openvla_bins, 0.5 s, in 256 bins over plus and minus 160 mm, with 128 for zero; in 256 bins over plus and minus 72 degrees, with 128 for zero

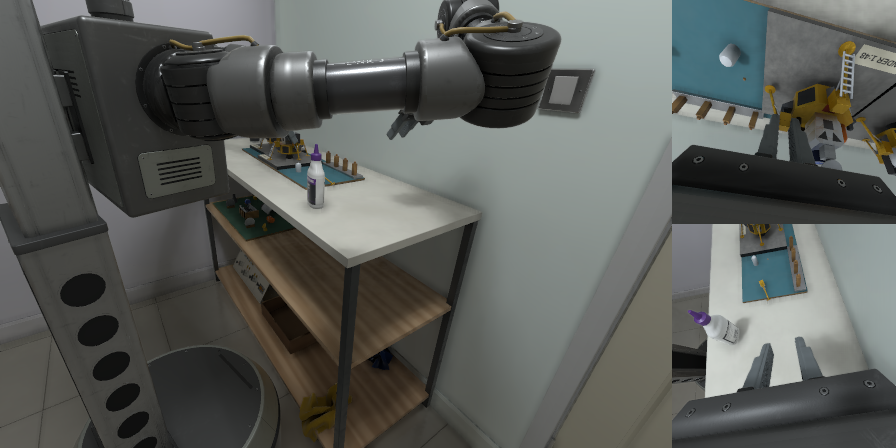R 154 -228 787, -38 43 82, 81 -28 52, 31. L -159 -312 1162, 40 67 63, -55 -38 75, 14. Camera 1146, 4 -90 -43

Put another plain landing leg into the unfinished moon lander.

128 128 128 128 128 128 73 128 131 129 128 128 128 68
